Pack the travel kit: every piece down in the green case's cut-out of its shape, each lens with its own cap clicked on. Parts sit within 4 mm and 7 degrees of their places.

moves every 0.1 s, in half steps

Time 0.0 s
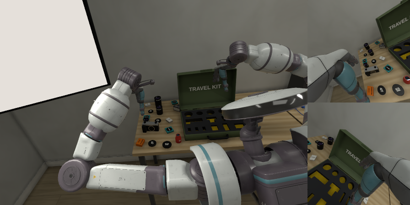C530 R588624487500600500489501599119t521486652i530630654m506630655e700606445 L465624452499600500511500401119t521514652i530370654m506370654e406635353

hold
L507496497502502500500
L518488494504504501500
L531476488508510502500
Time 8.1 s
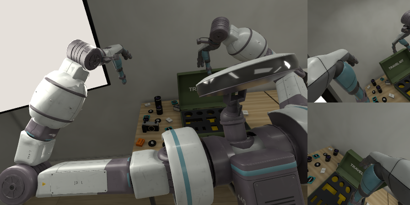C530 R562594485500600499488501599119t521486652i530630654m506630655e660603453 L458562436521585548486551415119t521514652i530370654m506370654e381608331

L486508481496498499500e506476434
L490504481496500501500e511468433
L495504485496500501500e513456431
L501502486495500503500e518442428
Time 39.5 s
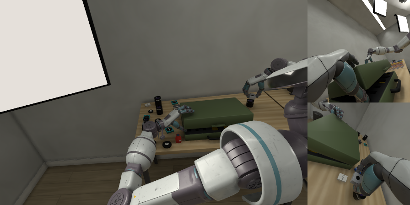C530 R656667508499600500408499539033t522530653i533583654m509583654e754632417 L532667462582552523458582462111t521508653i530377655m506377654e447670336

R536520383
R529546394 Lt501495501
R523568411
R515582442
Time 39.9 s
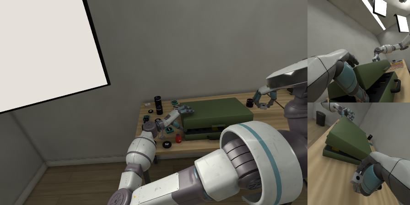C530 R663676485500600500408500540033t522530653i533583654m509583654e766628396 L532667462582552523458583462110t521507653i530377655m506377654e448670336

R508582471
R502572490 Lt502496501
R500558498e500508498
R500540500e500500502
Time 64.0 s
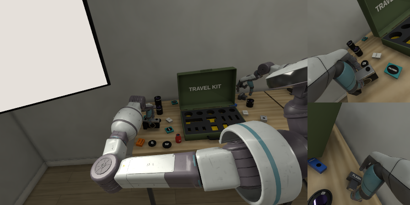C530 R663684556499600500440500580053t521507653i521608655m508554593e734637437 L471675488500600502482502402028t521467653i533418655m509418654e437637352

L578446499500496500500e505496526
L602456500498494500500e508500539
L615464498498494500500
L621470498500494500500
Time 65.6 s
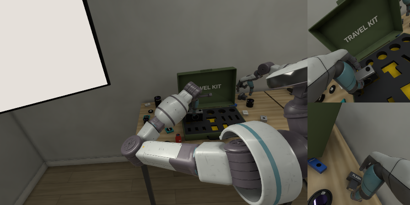C530 R663684556499600500440500580053t521507653i521608655m508554593e734637437 L545669486500600501495501400028t521467653i533418655m509418654e457651393

L500506500
hold
hold
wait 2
L498502500501498496500
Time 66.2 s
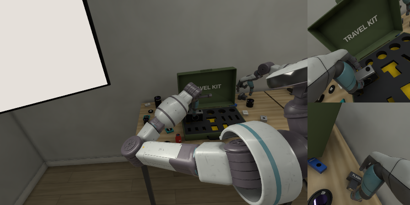C530 R663684556499600500440500580053t521507653i521608655m508554593e734637437 L545669486500600501495501400028t521467653i533418655m509418654e457652392

L498508500501498494500
L498510500
L498512500
L500518500
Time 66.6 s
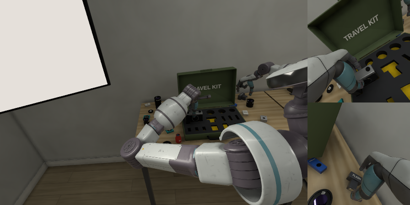C530 R663684556499600500440500580053t521507653i521608655m508554593e734637437 L545671486502600502496502400028t521467653i533418655m509418654e456653390

L502524500
L500524500
L500524498
L500516498e497502493
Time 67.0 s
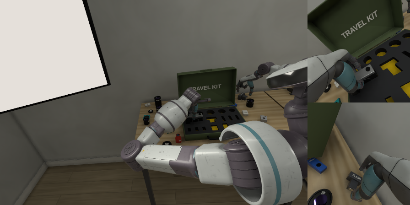C530 R663684556499600500440500580053t521507653i521608655m508554593e734637437 L545677487502600502496502400028t521467653i533418655m509418654e456656389

L500506500e498498498
L500500500e498498500
hold
hold
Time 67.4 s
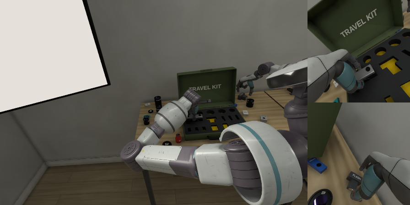C530 R663684556499600500440500580053t521507653i521608655m508554593e734637437 L545678486502600502496502400028t521467653i533418655m509418654e456655388

hold
R498506500t500503500i500496500 Lt501486497i499508498m500507498
R498516500t500505500i500495500 Lt499500500i500501500m500501500
R498526498i500495500 Lt500501500i500499500m500499500
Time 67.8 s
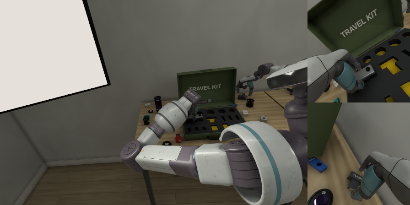C530 R663686556499600500440500580049t521510653i521604655m508554593e734637437 L545678486502600502496502400030t521468653i533418655m509418654e456655388

R498532498498498498500t500504500i500495500
R498528500t500504500i500495500 L500500500t500500499i500499500m500499500
R498520500500500500500t500504500i500495500 Li500499500m500499500
R498512500t500504500i500495500 Lt500504500i500494500m500495500
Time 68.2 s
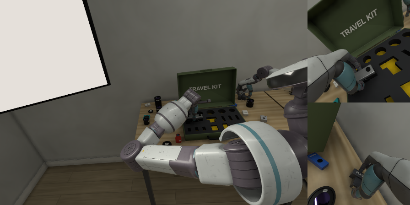C530 R663692556500600499440501580041t521515653i521599655m508554593e733640437 L545678487502600502496502400033t521470652i533416655m509416654e456655388

R500506500t500504500i500495500 L500496500t500508500i500491500m500491500
Rt500504500i500495500 L500484500t500512501i500489500m500489500
Rt500504500i500495500 L496468501500498500500t500511500i500489500m500488500
Rt500504500i501495500 L478454507t500511500i500489500m500488500
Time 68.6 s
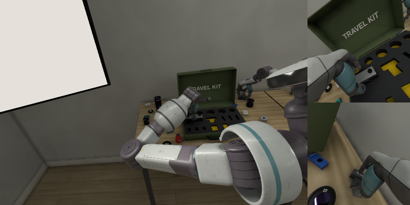C530 R663692556500600499440501580036t521518653i521594655m508554593e733640436 L544673487502600502497502400058t521482653i534403655m509403654e456654389

L453448516500496500500t500510500i500489500m500488500
Rt501511499i501489499m500500497 L421456526500492500500t500510500i500489500m500489500
Rt502519497i502481496m500499496 L397472533500490500500m500493500e470464467
Rt502521497i503480496 L383486538500488500500m500497500
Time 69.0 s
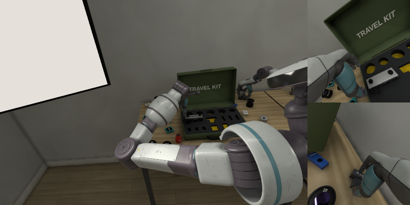C530 R663692556500600499440500580033t522520653i522592655m508554590e733640436 L526665493502600502503502400081t521492653i534391655m509391654e451648385

Rt502523496i503478495m500500496 L381492540500488502500
R500492500m500500496 L384498544500488502500
R500480500m500500496 L390500552502488500500
R498458498m500500496 L398500566502486502500
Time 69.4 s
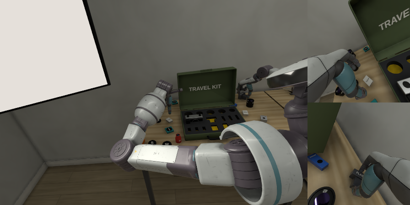C530 R663690556500600499440501580032t522520653i522592654m508554585e733639436 L501665504502600501512501401082t521493653i534391655m509391654e448644380

R498440491 L407500580502486502500e513492534
R492430470500504500500m500500496e523466489 L426500594500486502500e526494557
R484432443500510500500 L444500607502486502500e541496576
R477444417500514500500m500501497 L466500618501486504500e556496592
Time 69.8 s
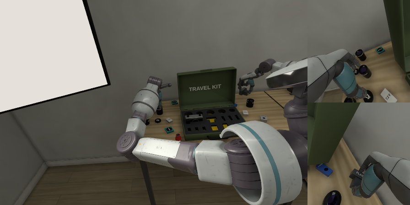C530 R660675547500600500444500583032t522520653i522592654m508554581e738633434 L485665525502600500522500402082t521493653i534391655m509391654e454643392

R472466396498514500500 L483500623501488504500e567492598
R467482386498516502500 L497500626503488505500e576486602
R464492382498518502500m500501499 L501502625503488505500e584480602
R460498381498518502500 L503504619503490503500e587474597
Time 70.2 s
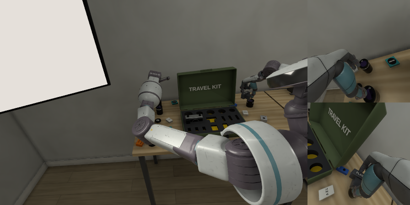C530 R652671522500600500455500590033t522520653i522592654m508555579e749630423 L484665552501600500530499405082t521493653i534391655m509391654e470640414

R456500384498518500500 L503506609503490503500
R444500390498518500500 L503512589503492505500
R428500398498520502500 L504518566503494505500
R413502411498520502500 L504522540
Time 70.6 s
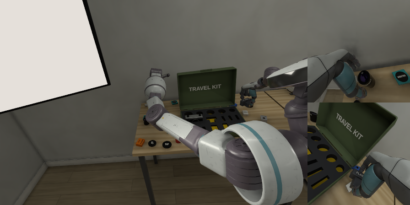C530 R639671499499600500469499595033t522520653i522592654m508556579e751631420 L484668569501600500536500407082t521493653i534391655m509391654e488633431

R399502427498520500500e446516560 L502522519503498503500
R388500443498520500500 L500514508
R380498460498520500500 L501508504
R377500473498518500500e379524594
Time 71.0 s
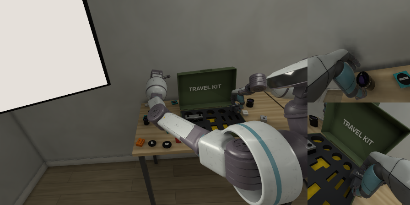C530 R615671488499600500484500599033t522520653i522592654m508556579e735636436 L484671571499600501536501407082t521493653i534391655m509391654e491634432

R375500481498518500500e370518590 L502502500500500500500
R379500484500518498500e368516580
R385504485500516498500e369514566
R398506488500514500500e387514549
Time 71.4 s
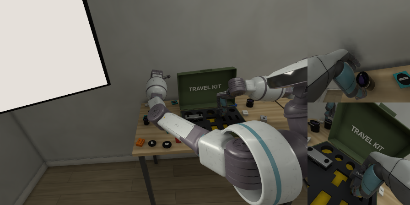C530 R589671484499600500497500600033t522520653i522592654m508556579e707640453 L484671571500600501536501407082t521493653i534391655m509391654e491634432

R416508490500512500500e402512536
R438510493500508500500e429510524
R456514495500506500500
R476520497
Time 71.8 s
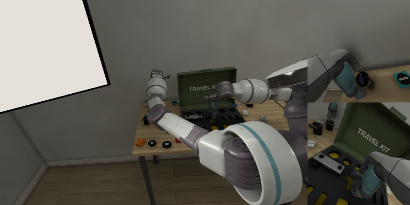C530 R576674483499600499504501600033t522520653i522592654m508556579e690642459 L484671571500600501536501407082t521493653i534391655m509391654e491634432

R488520497
R496514499
R498506500
hold
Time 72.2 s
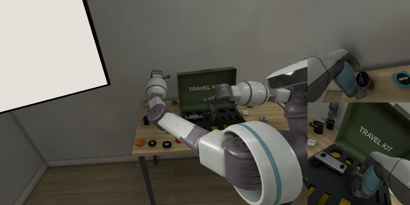C530 R575677483499600500504500600033t522520653i522592654m508556579e689644459 L484671571500600501536501407082t521493653i534391655m509391654e491634432

hold
hold
R502504502
R503510503500502498500
R503512503
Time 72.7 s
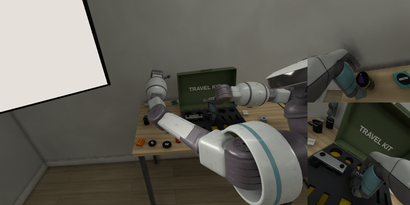C530 R576679483500600500504500600033t522520653i522592654m508556579e689645459 L484671571500600501536501407082t521493653i534391655m509391654e491634432

R500512502
R500518500
R500522498
R500516500
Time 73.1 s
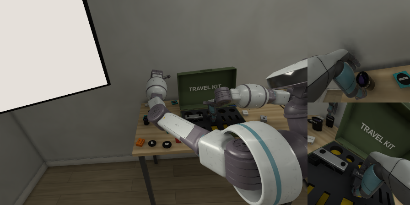C530 R576683483500600500504500600033t522520653i522592654m508556579e689647458 L484671571500600501536501407082t521493653i534391655m509391654e491634432

R500508502
hold
R500500500
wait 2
Rt500511499i501489499 L500506500t500495500i500502500m500503500
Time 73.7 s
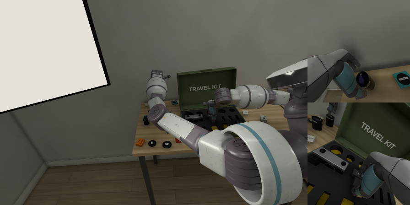C530 R576683483500600500504500600033t522520653i522592654m508556579e689648458 L484671571500600501536501407082t521493653i534391655m509391654e491634432

R500498500t500501500i500499500 L500516498t500493500i500504500m500505500
Rt500499500i500501500 L500526498m500505500
L500532498t500495500i500504500m500505500
Rt500499500i500500499 L502530500t500496500i500504500m500505500
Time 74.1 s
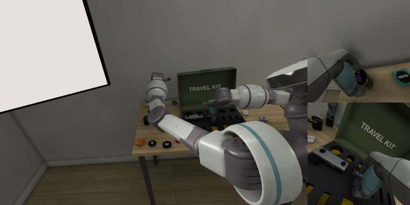C530 R576683483500600500504500600037t522518653i521594655m508556579e689648458 L484677571500600501536501407069t521486653i533395655m509397654e491637432

Rt500499500i500501500 L502522500t500496500i500504500m500505500
Rt500496500i500505500m500500501 L500512500t500496500i500504500m500505500
R500496498t500493499i500510500m500499506e502490502 Lt500496500i500505500m500505500
R500484498t500494500i500507500m500498509 Li500505500m500505500
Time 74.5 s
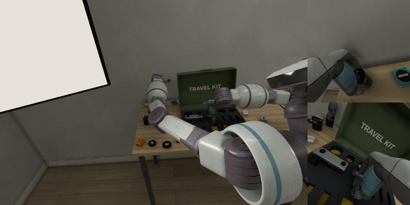C530 R576682483500600500504500600044t521513653i521601654m508555582e689647458 L484679571500600501536501407059t521481653i533401655m509403654e491638431

R502470500500498500500t500498500m500498509 Lt500497500i500505500m500505500
R515466499500494500500t500501500m500500507 L500502500t500501500i500505500m500505500
R531464499500488500500m500501505 Li500505500m500499500
R553468499500480500500 Li500506500m500499500
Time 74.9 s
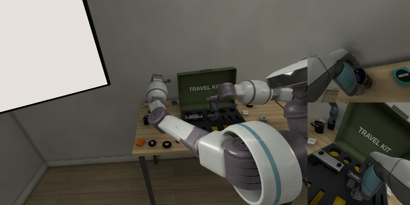C530 R580675483500600500498500600045t522513653i521603655m508554591e693643458 L484679571500600501536501407057t521483653i534406655m509405655e491638431

R574472500500472500500m500500502e601474469 Lt500495500i500502500m500502500
R597482498500464500500e634472447 Lt501485499i500505499m500508499
R613488498500458500500m500500501e653476425 Lt502476497i499509498m500512497
R620496495500454502500e658478405 L500490500t502475496i499510498m500511497
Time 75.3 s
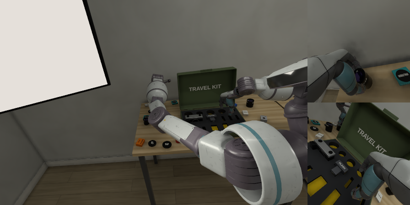C530 R602671483501600501469499595045t521513653i521603655m508554593e720638447 L484679571500600501536501407052t521480653i534407655m509407655e491638431

R622500496498452502500e650476393 L500478500t502475496i499513498m500513497
R621498498498452502500e635470386 L500456500
R622498496500454502500e618468382 L500436498
R622500496500454502500e603464383 L503414488500504498500t502475495
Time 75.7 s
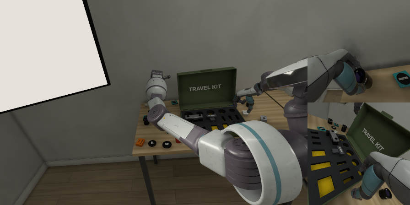C530 R628671482500600501438500578045t521513653i521603655m508554593e749631423 L484669570500600501536501407052t522480653i534408655m509407655e491635432

R622504496498454500500e587462390 L506410473498510500500
R621508498498454500500 L508414444500524500500e439486460
R619516499498454502500 L512426415500536498500e414502434
R605532498498460502500 L514450390498544498500e407514418
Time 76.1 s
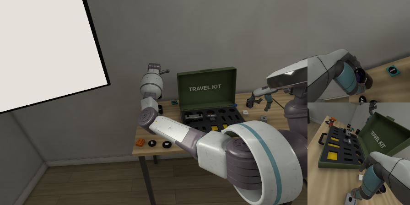C530 R654674481499600500415499553045t521513653i521603655m508554593e765624400 L487652556499600502516502401052t522479653i534407655m509407655e478632423

R588546499498466500500 L516470381498550498500
R559556501498478500500 L519486377498552498500
R528556502498490500500 L521496378497554497500
R510544502 L526500379497556497500
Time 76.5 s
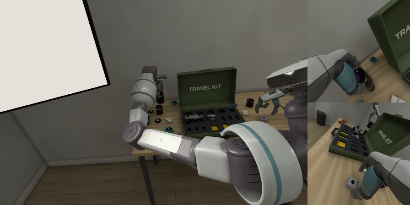C530 R664685481499600499408499540045t521513653i521603655m508554593e768624393 L491649529499600502477502403052t522479653i534407655m509407655e461638404

R502530500 L534500381497556497500e451514424
R500516500 L553498389497558497500e462506439
R500508498 L573496401497560497500
L596498433497556497500
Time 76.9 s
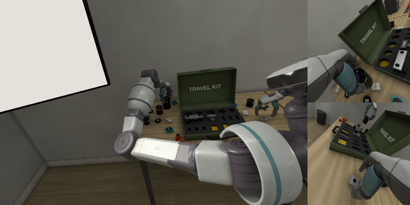C530 R664688481499600499408500540045t521513653i521603655m508554593e768625393 L504649506499600502438501421052t522479653i534407655m509407655e452641390

L612502463497552497500
L623504492497546497500
L623510508497538497500
L608522513498530498500e547514557
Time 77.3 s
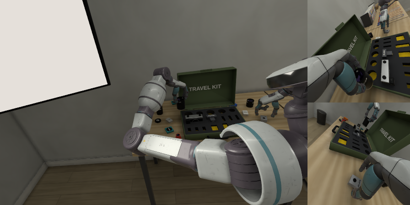C530 R664688481500600499409500540045t521513653i521603655m508554593e768625393 L529651505500600501417501445052t522479653i534407655m509407655e460645400

L586534509498524500500
L554544504500516500500
L528552502500508498500
L510542502
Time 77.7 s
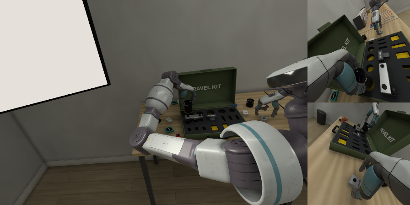C530 R664688481500600499409500540045t521513653i521603655m508554593e768625393 L540661506501600501411501454052t522479653i534407655m509407655e466649406

L502528500
L500514500
L500504500
hold
hold
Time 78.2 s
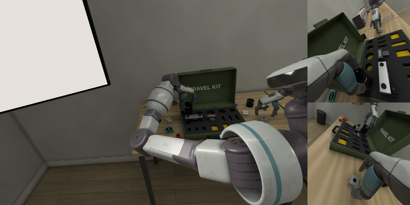C530 R664688481500600499409500540045t521513653i521603655m508554593e768625393 L540664506501600501411501454052t522479653i534407655m509407655e466651405

hold
R500500500 L500498498
Rt500504500i500496500 L500502500
Ri500497500 L500506502502500502500
Rt500511500i501490500m500500497 L500510502501500504500
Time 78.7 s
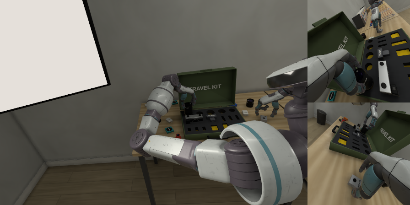C530 R664688481500600499409500540041t522516653i521600655m508554593e768625393 L540665506500600501411501454052t522479653i534407655m509407655e466652405

Rt500502500i500498500m500499500 L500512500
Rt500505500i500494500m500500499 L500518500
Rt500497500i500503500m500500502 L498526500
Ri500502500 L498530500
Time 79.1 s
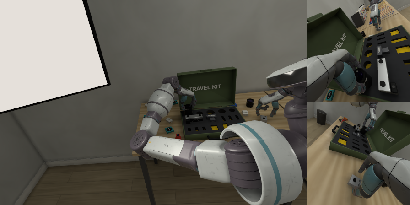C530 R664688481500600499409500540035t521520653i522596655m508554592e768625393 L540671507499600501411500453052t522479653i534407655m509407655e466653404

L500530500
L500524498
L500514498
L500504500
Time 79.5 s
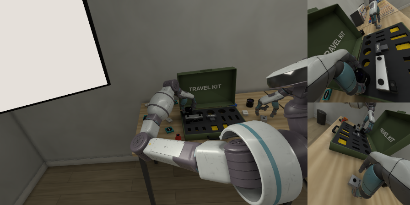C530 R664688481500600499409500540038t521518653i522598655m508554593e768625393 L540675506499600501411500454052t522479653i534407655m509407655e466656403

L500500500
hold
hold
R500510500t500504500i500497500 Lt501487498i499506499m500507498
R500520500500502500500t500505500i500495500 Lt499500500i500501500m500501500
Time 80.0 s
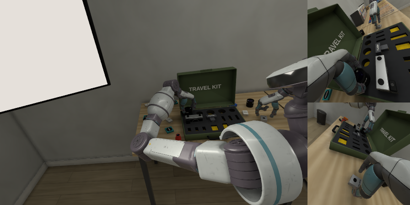C530 R664690481500600499409500541036t521519653i522597655m508554593e768625393 L540675506499600501411500454053t522480653i534407655m509407655e466656403

R502526500t500505500 Lt500501500i500499500m500499500
R502524500500502500500t500504500i500495500
R500516500t500504500i500495500 Lt501500500i500499500m500499500
R500508500i500495500 Li500499500m500499500
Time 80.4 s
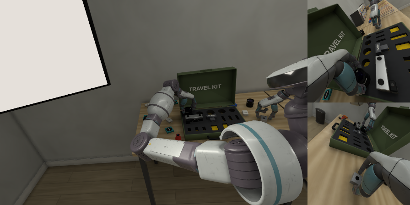C530 R664694481500600499409500542028t521524653i522591655m508554593e768626393 L540675506499600501411500453056t522482654i535406655m509406655e466656403

Rt500503500i500495500 Lt500504500i500494500m500495500
Rt500504500i501495500 L500496500t499507499i499490499m500490499
Ri501495500 L500484500t499508499
R500500500t500504500i501495500 L498472500t499504500i499495500
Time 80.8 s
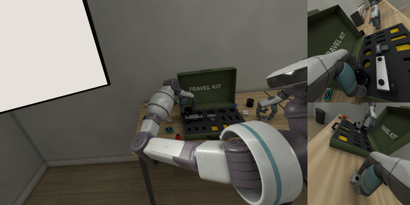C530 R664694481500600499409500542021t521528653i523585655m508554593e768626393 L539673506499600501411500453072t521489653i534396654m509396654e466655403

Rt500504500i500495500 L493462496t500500501m500499500e491478502
Rt499500500i500499500 L483460492500498500500t500499500
Rt500506499i500493499m500500498 L463462482500494500500i500501500
Rt501514497i502487496m500499496 L442470473500492498500t500499500
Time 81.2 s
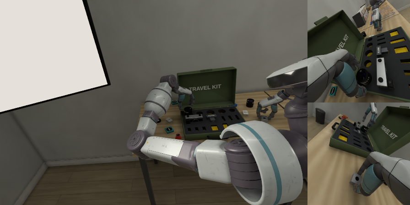C530 R665694481499600499409500542020t521529653i523583655m508554592e768626393 L534665504499600502413500451072t521488653i534396655m509396654e463651401

R498492500t502519496i503482495 L417484470500488498500
R498480500m500500496 L401494468498486500500
R496458499t502520495i502482495m500500496 L390498478498484500500
R492442498m500500496 L387500492498484500500e462480447
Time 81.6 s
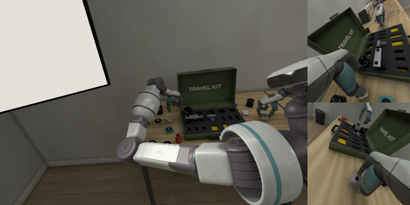C530 R664688481499600499409500542018t521530653i523582654m509554587e768625393 L512663498500600501419501442071t521488653i534396655m509396654e454649389

R471434494498496500500m500500496 L387500504500484500500
R441434487498492500500i503482495m500500496 L385502512500482500500
R412448481500488500500e471506557 L386502518500482500500
R391466476500486500500t502519496m500500496e462512572 L385504520500484500500
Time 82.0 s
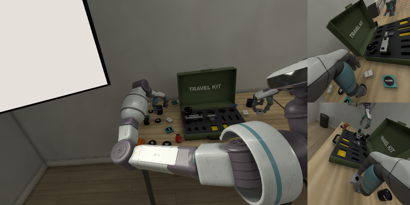C530 R649675478500600499407500536017t521530653i523583655m509554583e765625400 L487663501501600501427501432071t521488653i534396655m509396654e449645381

R381482472500486500500e452522580 L387508522500484500500
R379492472500486500500e443528584 L391516521500484502500
R379498472500484500500m500501498e436526586 L404530520500484502500
R379500472500484502500e430524585 L419542517502488502500
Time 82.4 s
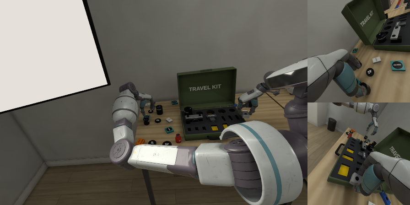C530 R623674472500600499403501525018t521530653i523583655m509554579e752631419 L464668506501600500435501424071t521488653i534396655m509396654e448644381

R379500472500484502500e422524583 L446552511502492502500
R379500474500486502500e415524582 L474552505
R379500472502486502500e409522578 L494544501
R383504473502484500500e406520574 L500530500
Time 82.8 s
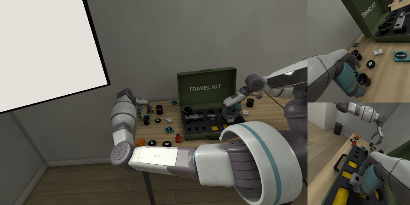C530 R596674465500600499401500513018t521530653i523583655m509555579e734636437 L459678507501600501437501422071t521488653i534396655m509396654e448647380

R397504475500486500500e411514562 L500514500
R411506478500490502500 L500506500
R430510483502492502500
R445514488502494502500
